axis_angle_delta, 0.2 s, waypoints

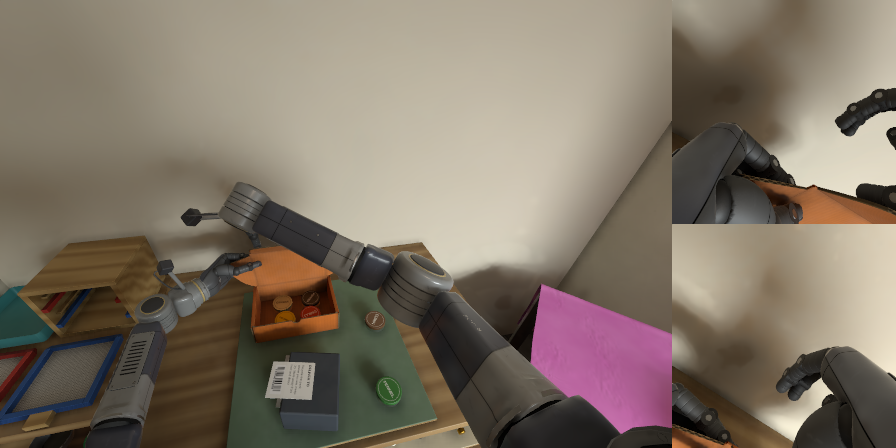R 677 74 250, 25 0 -97, 97 0 25, 54, tips 15 15 124, 23 84 125, 7 84 125, -10 40 66, -21 40 59. L 669 91 173, 7 -100 -1, -100 -7 7, 0, tips 15 -35 124, 21 -47 124, 5 -51 124, -12 -52 122, -28 -55 109. Base. Camera 120 -16 645, 81 -16 -56, -19 -98 0

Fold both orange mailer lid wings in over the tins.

right position: -1.0 0.0 -2.0; rotation: -0.22 -0.97 0.00 2.0; gripper: 6.3; thumb: 0.1 -1.0 0.0; middle: 0.0 0.0 0.0; ring: 0.0 0.0 0.0; little: 0.0 0.0 -0.1
left position: 0.2 0.0 0.0; rotation: -0.20 0.69 0.70 0.5; thumb: 0.4 -2.3 -0.9; index: -0.1 0.7 -0.3; middle: 0.0 0.3 -0.1; ring: 0.1 0.4 -0.2; little: 0.0 0.1 0.0
base: 0.0 0.0 0.0
